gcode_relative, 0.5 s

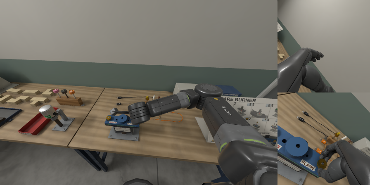R 394 -97 972, 0 1 -100, 94 -33 0, 20, tips 14 29 124, 24 65 125, 6 64 125, -10 43 56, -22 41 51. L 332 184 1447, 71 -70 -8, -70 -68 -19, 96, tips 15 12 123, 21 -106 124, 4 -106 125, -13 -107 122, -28 -104 102. Base. Head -15 38. Camera 81 -22 1436, 75 -20 -63, -26 -97 0

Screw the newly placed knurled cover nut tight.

T1 G91 G1 X1.1 Y0.8 Z0.1 A-0.3 B-0.2 C6.9 S26.7
T1 M100 (thumb) -3.6 -16.7 3.2
T1 M100 (index) 1.7 9.9 2.1
T1 M100 (middle) 0.0 9.9 2.3
T2 G91 G1 X0.3 Y1.3 Z-0.2
